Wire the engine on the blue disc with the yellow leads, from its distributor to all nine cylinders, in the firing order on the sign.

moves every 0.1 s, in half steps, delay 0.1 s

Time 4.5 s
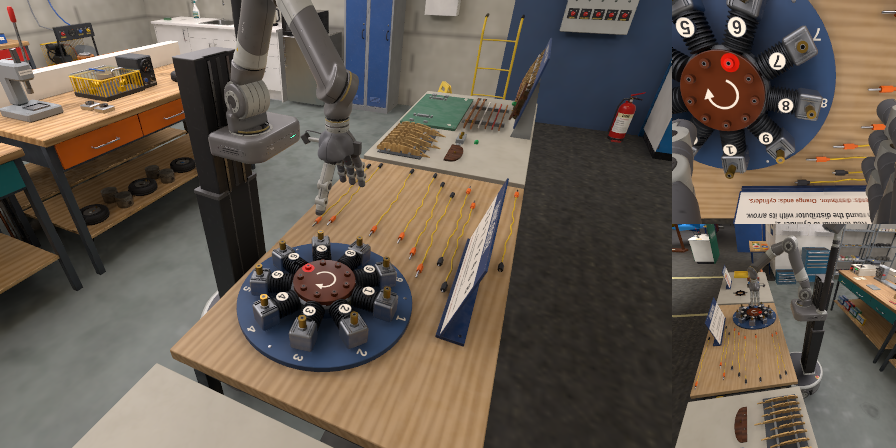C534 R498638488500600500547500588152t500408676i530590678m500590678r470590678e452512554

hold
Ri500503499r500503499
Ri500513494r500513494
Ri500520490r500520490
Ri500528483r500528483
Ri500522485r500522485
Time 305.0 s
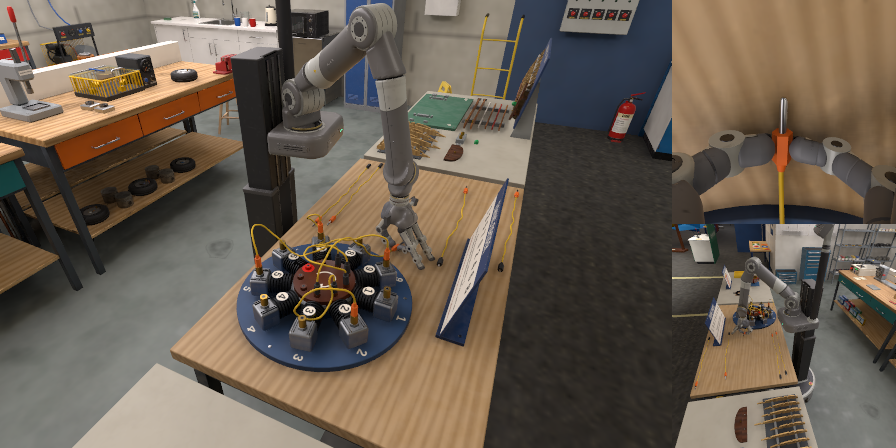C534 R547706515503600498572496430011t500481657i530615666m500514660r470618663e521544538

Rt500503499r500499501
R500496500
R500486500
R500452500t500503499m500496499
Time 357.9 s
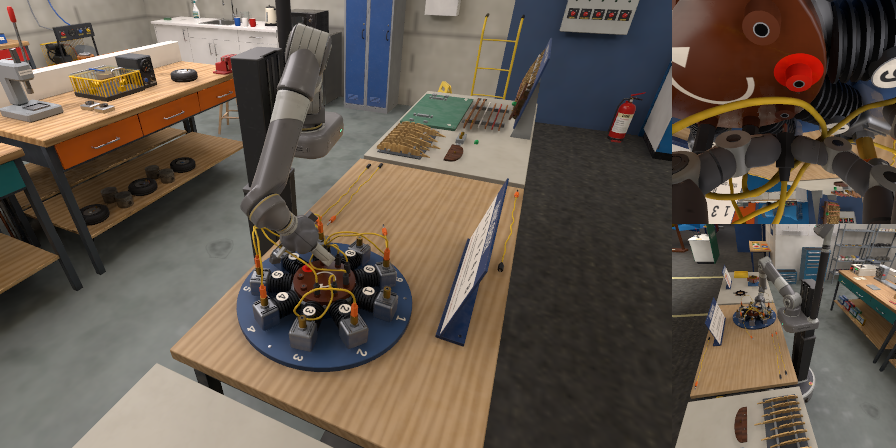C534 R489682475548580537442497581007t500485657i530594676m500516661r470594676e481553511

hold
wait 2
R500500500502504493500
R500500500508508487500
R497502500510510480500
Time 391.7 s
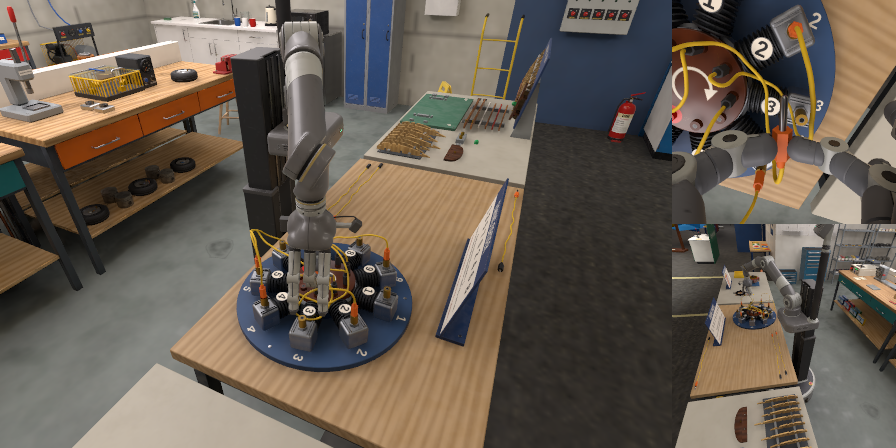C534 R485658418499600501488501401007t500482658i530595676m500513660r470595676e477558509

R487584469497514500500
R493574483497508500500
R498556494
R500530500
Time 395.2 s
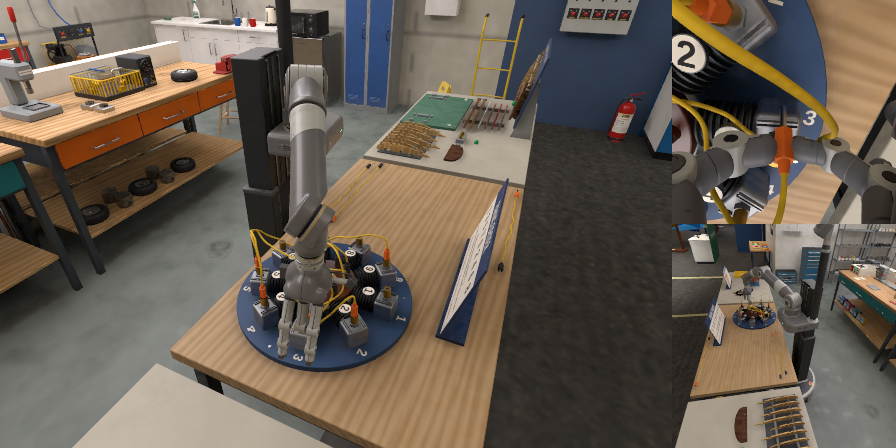C534 R483678412491600501476499403008t500483657i530595676m500514660r470596676e483572503

R489458508507510537500
R484468509509514543500
R485484506511512542500
R485496503511510534500
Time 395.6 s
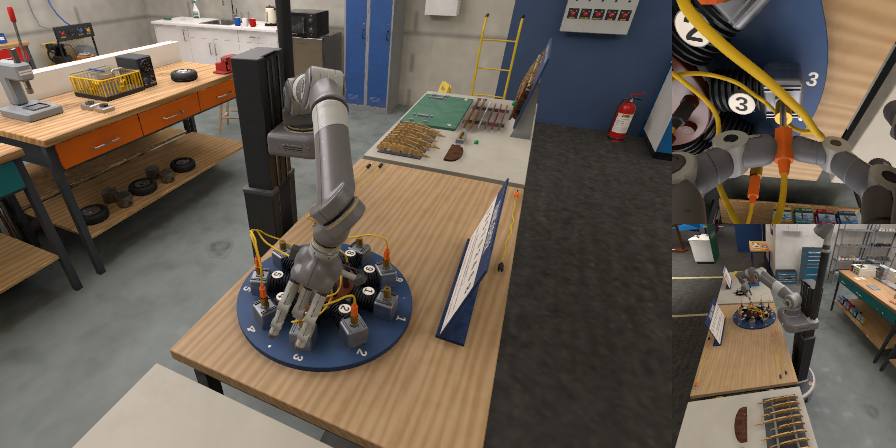C534 R479670414465593509468497405008t500483657i530595676m500514660r470596676e493581502

R492502503505506521500
R498500504502502509500
R500498503
hold
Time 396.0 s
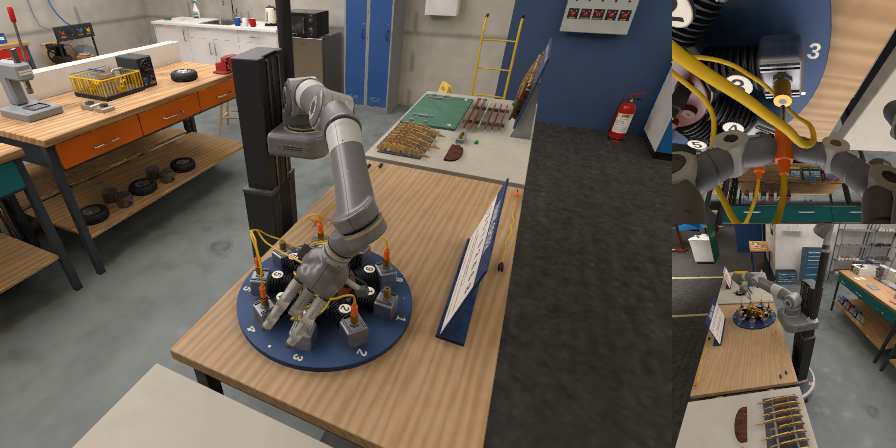C534 R478669415454588513465496406008t500483657i530595676m500514660r470596676e495589501

hold
hold
hold
hold
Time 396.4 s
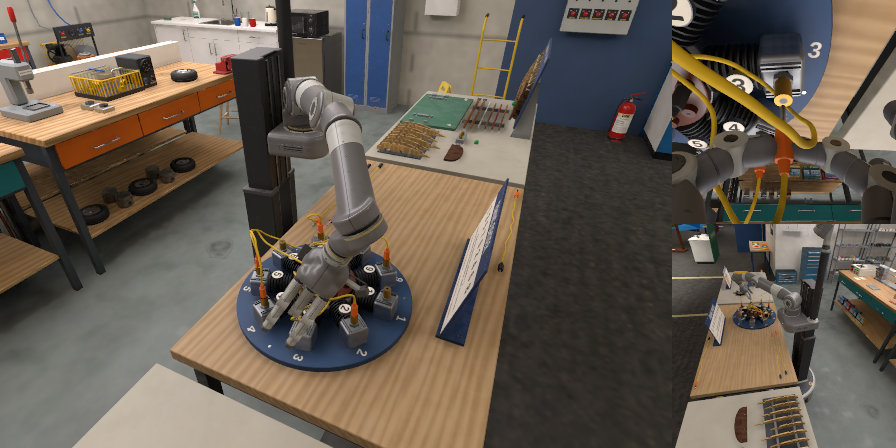C534 R478669415454588513465496406008t500483657i530595676m500514660r470596676e495589501

hold
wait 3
R500502500
R500506500
R498508501
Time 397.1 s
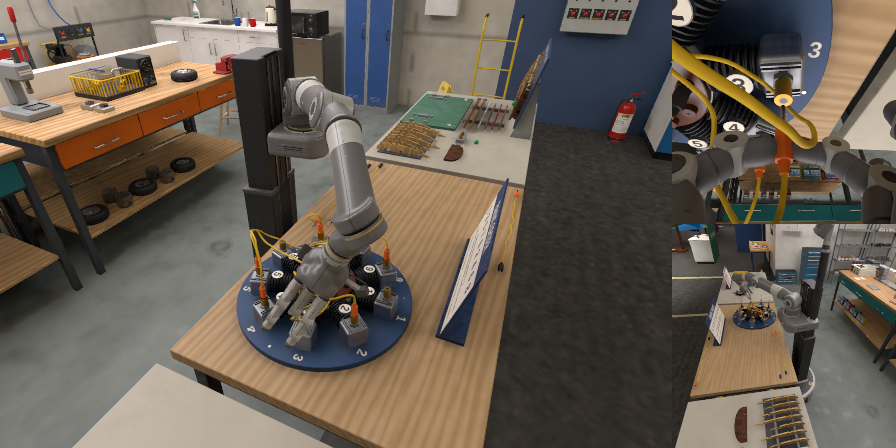C534 R478670415454588513465496406008t500483657i530595676m500514660r470596676e495590501

R498510501
R501512502
R501512502
R501510502
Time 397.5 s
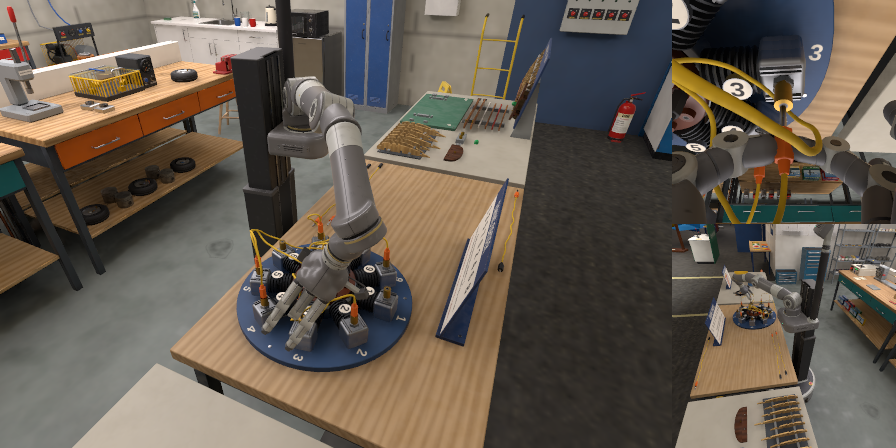C534 R478672415454588513465496406008t500483657i530595676m500514660r470596676e495590501

R500512503503500500500
R500512503
R500514503
R500514503500500500500
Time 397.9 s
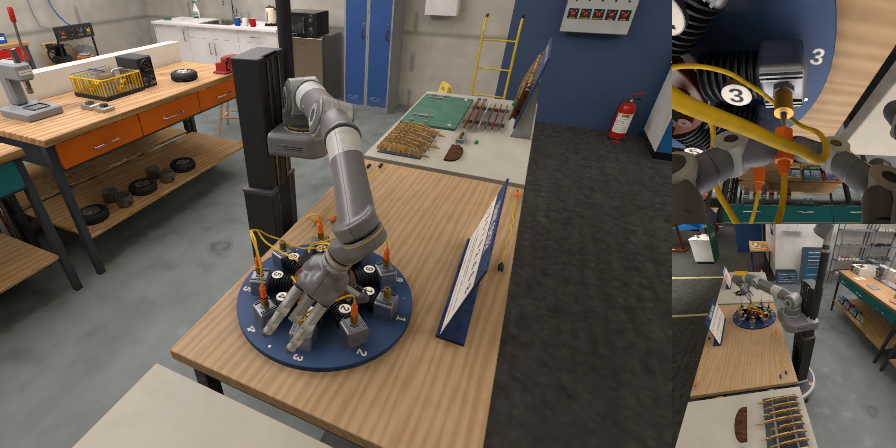C534 R478674415454588514465496406008t500483657i530595676m500514660r470596676e494593501

R500516503
R500516503
R500514503
R500518503
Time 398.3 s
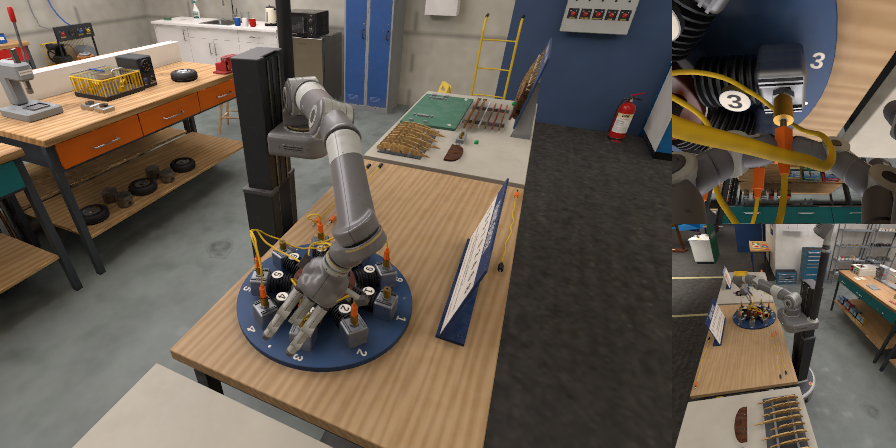C534 R478676415454588513465496406008t500483657i530595676m500514660r470596676e494594500

R500522503
R500524503
R501522502
R500520503
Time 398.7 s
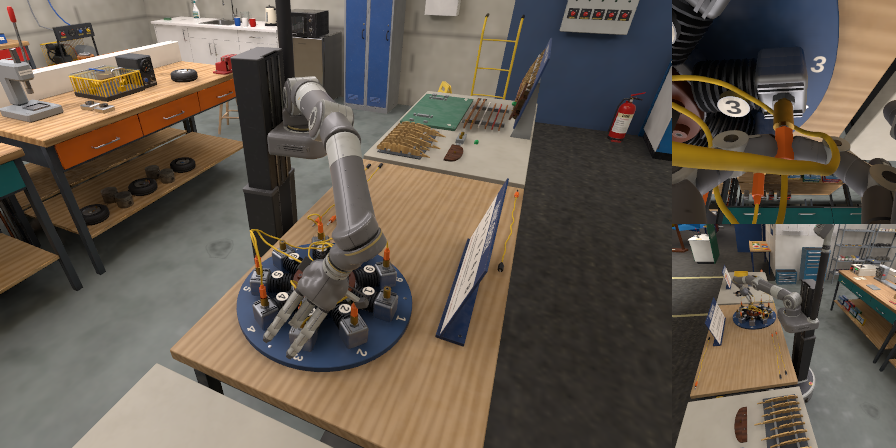C534 R478678415454588513465496406008t500483657i530595676m500514660r470596676e494596500

R500522503
R500526503
R500530503
R501534502
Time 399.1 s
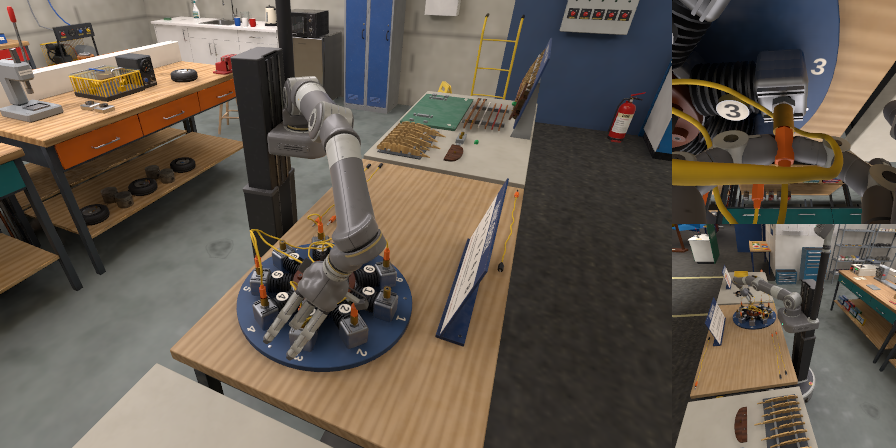C534 R478679415454588513465495406008t500483656i530595676m500515660r470596676e494596500

R500504497500500500500
R500502500503500500500
R500504500
hold
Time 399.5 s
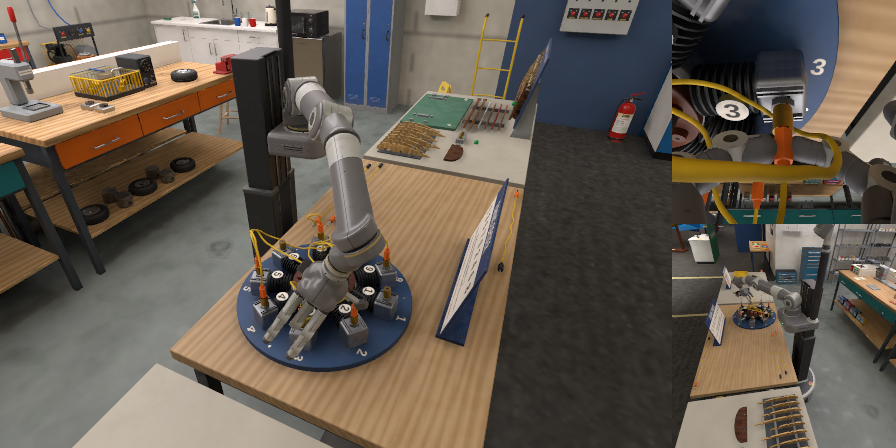C534 R478679414454588514465496406008t500483657i530595676m500514660r470596676e494596500

hold
R500504500500500500500
R500500500
hold
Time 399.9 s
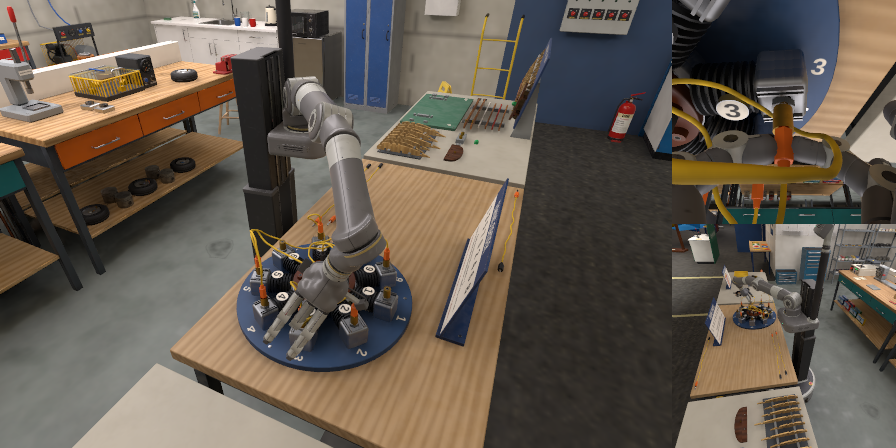C534 R478679414454588513465496406008t500483657i530595676m500514660r470596676e494596500

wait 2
Rr500499500
Rt500520489i500503498m500466477r500503498
Rt500502505i500515492m500488499r500515492
Rt500480514i500517490m500520513r500517491
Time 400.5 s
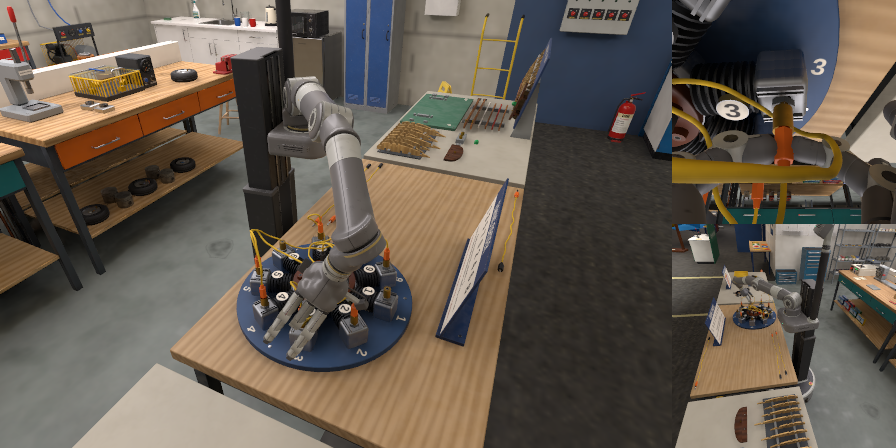C534 R478679414454588513465496406008t500483657i530596675m500514661r470597675e494596500

Rt500472514i500522486m500531513r500520487
Rt500470510i500518487m500536511r500515489
Rt500483504r500512490
Rt500493501i500506495m500515501r500507494
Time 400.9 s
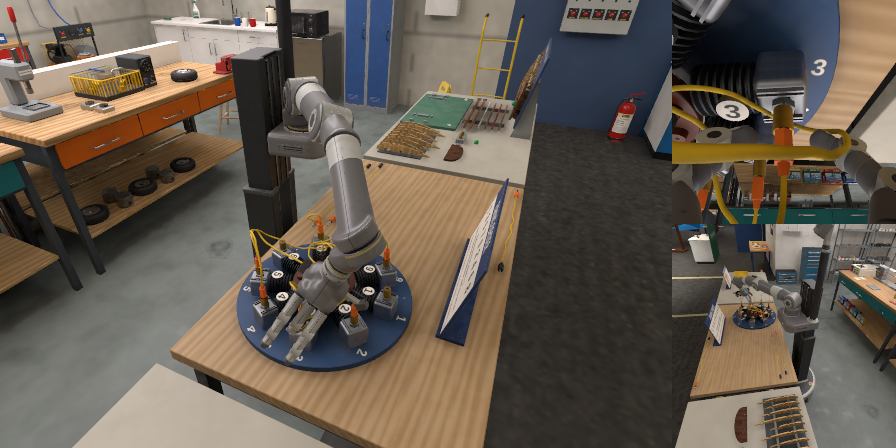C534 R478679414454588514465496406062t500457672i530621660m500543675r470619662e494596500

Rt500500499
Rt500501499m500506500r500502498
Rm500503500r500501499
R504496499m500502500
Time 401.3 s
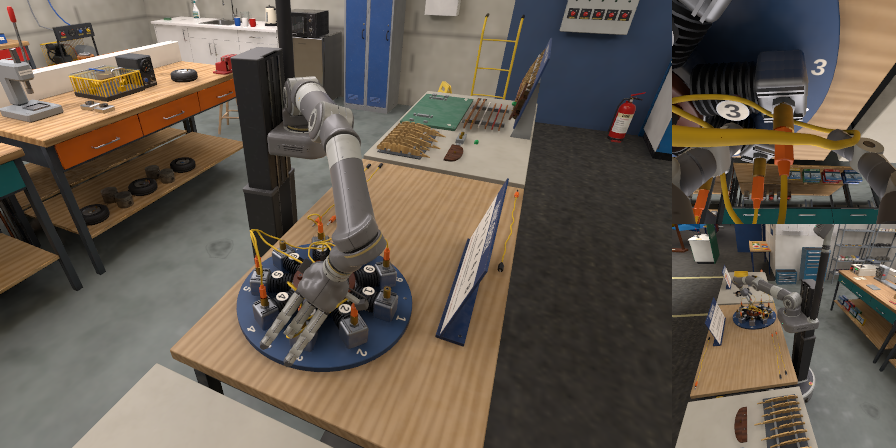C534 R478679415454588514465496406073t500453673i530624657m500550675r470624657e494596500

R510488500m500501500
R524470499500500497500m500499500
R540446500498500491500
R545434517501500487500m500499500
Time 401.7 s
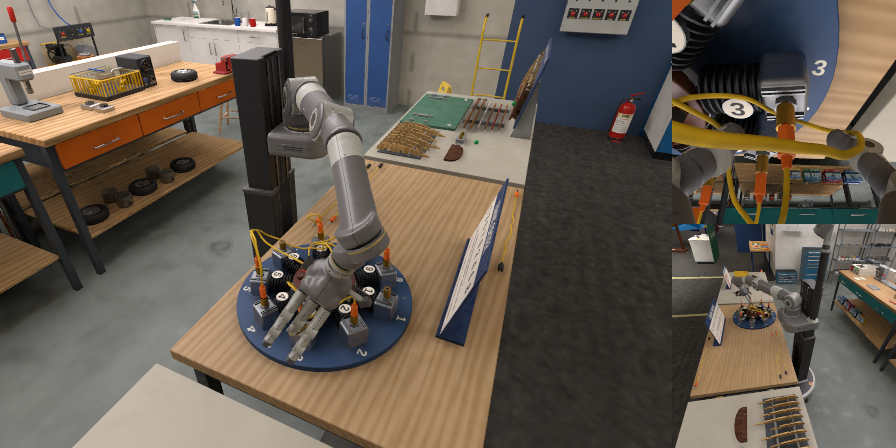C534 R482674414455589514465497406072t500453673i530624657m500549675r470624657e495593501

R538438544507500485500m500497500
R531446569514500482500m500496500
R526448583519502481500
R522450591520502480500
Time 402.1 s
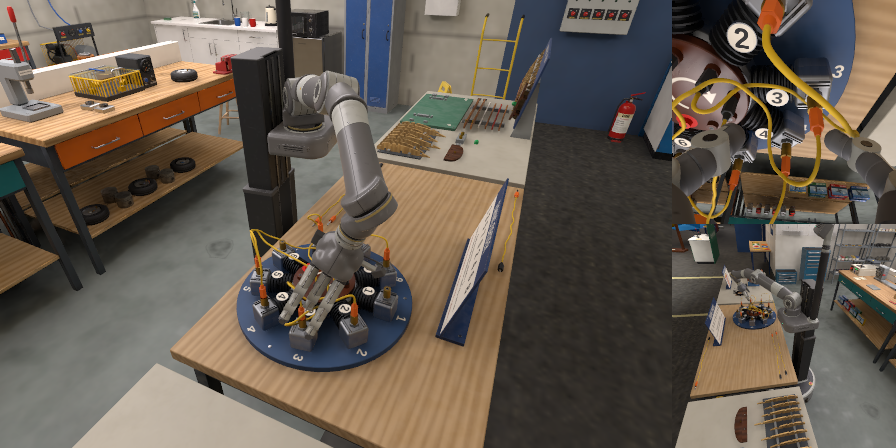C534 R490661425467592519466507406070t500453673i530624657m500546675r470624657e498570508

R522452593521502482500
R523452595521502482500
R523452595523504483500
R522450593523504483500
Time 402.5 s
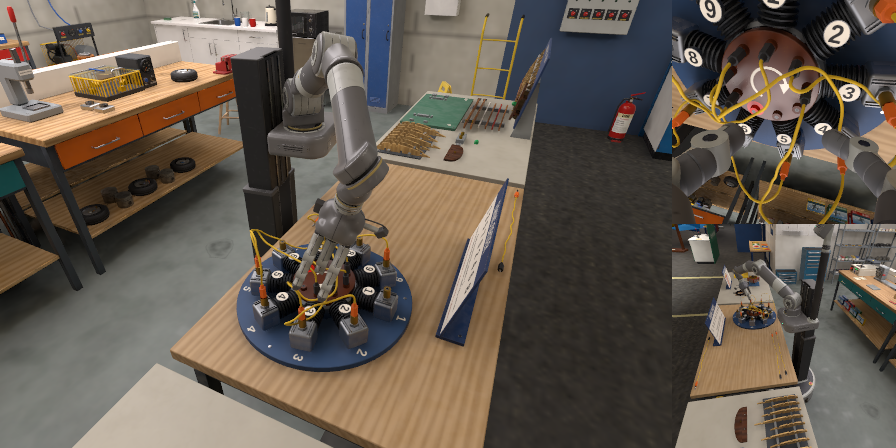C534 R495651446480592533467525409069t500453673i530624657m500545675r470624657e495551517

R523452592524504482500
R522448591523504483500
R523440585519504486500
R526430575516504488500
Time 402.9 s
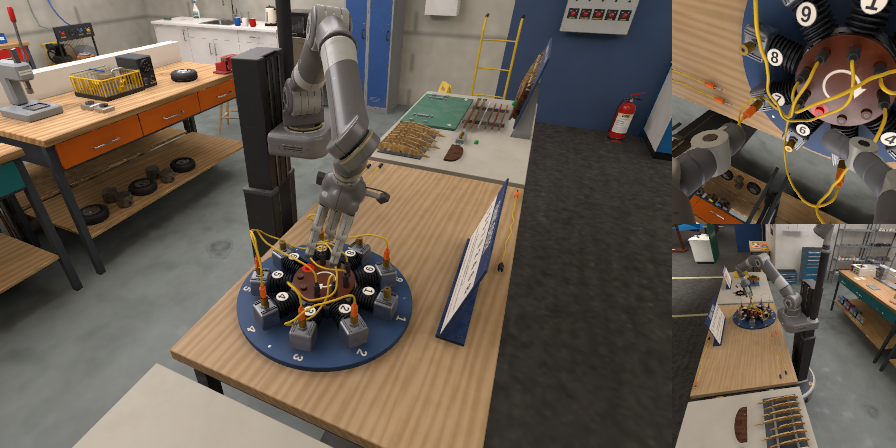C534 R500639467492588547469542415069t500453673i530624657m500545675r470624657e492538526

R528418561511504492500
R534416550502504496500
R550426545484504499500
R562456541470504500500
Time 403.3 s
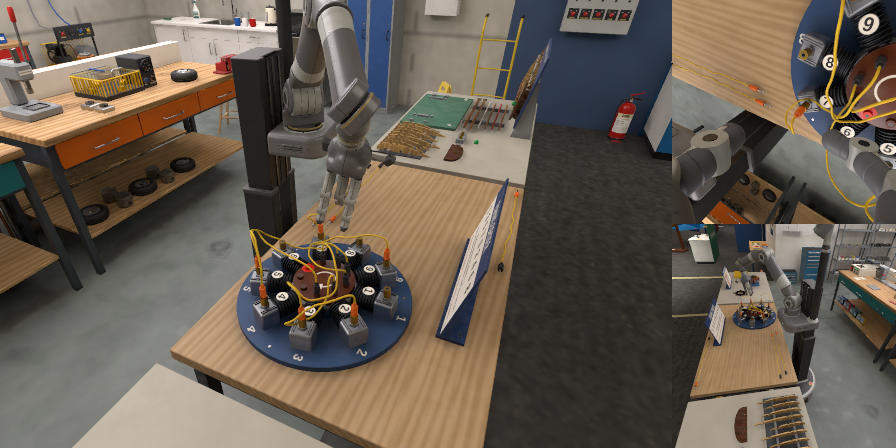C534 R508622480498587549469546417069t500453673i530624657m500545675r470624657e490526540

R563498531460504500500
R556530519457506499500
R552540514457506499500
R551542515457502499500
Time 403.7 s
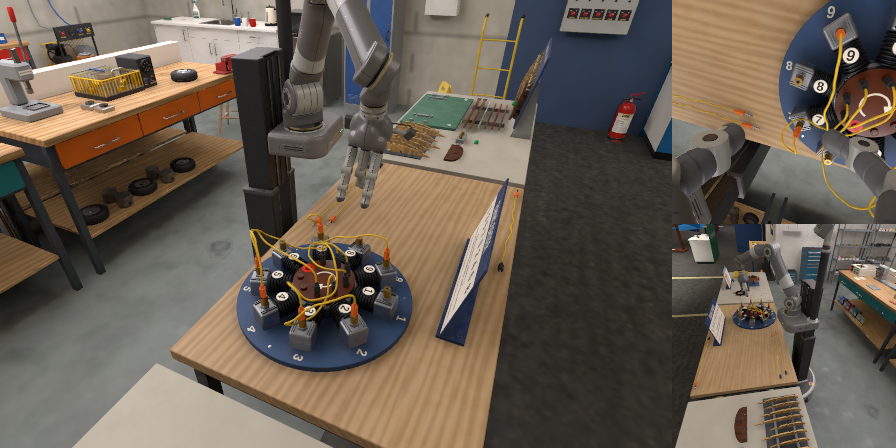C534 R521623485499598521466519408069t500453673i530624657m500545675r470624657e490516558

R542534514464500499500
R522518506480500497500
hold
hold
